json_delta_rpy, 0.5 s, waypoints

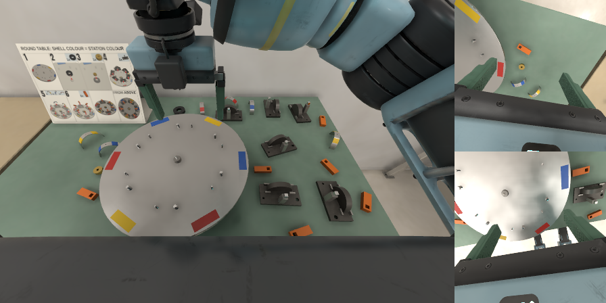R 424 74 1108, 0 0 -100, 0 -100 0, 110. L 318 468 1099, 0 0 -100, 0 100 0, 110. Base. Head 0 54. Camera 184 0 1306, 59 0 -81, 0 -100 0

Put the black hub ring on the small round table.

{"right": {"position": {"x": 1.1, "y": 0.1, "z": -0.2}}, "left": {"position": {"x": 1.1, "y": 0.1, "z": -0.2}}, "base": {"forward": 89.9, "left": 8.3, "turn_left": 0.2}}
